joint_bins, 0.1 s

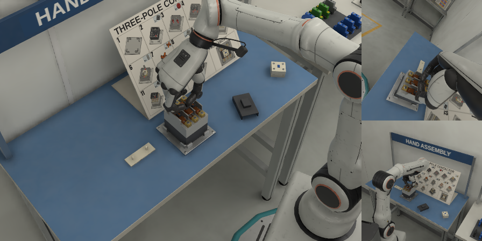R joints 20 3 104 10 89 -120, 520 -34 111, -5 -2 -100, 44 90 -4, 0, tips 24 52 155, 26 79 157, 9 64 89, -14 60 80, -31 59 72. Torso joints 337. Base. Camera 148 713 1115, 28 -55 -79, -89 -45 0

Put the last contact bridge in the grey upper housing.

128 127 129 128 128 128 0 128 128 128 128 128 128 128 128 128 128 128 128 128 128 128 128 128 128 128
